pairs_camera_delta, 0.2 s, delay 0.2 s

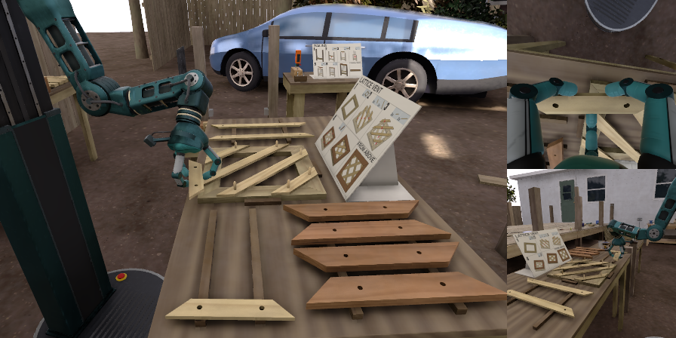R -161 30 837, 2 90 45, 33 -43 84, 47, tips 0 -32 139, 27 16 138, -29 17 138. Base. Camera 1321, -1 -90 -45

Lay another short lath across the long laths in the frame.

position x=+3 y=+1 z=+0 rotation rx=+0.1 ry=-0.1 rz=+0.2 grip=-15 thumb thumb_x=+0 thumb_y=+2 thumb_z=+0 index index_x=-2 index_y=-2 index_z=-1 middle middle_x=+5 middle_y=-3 middle_z=-2 | base forward=+58 left=+3 turn_left=+7.1
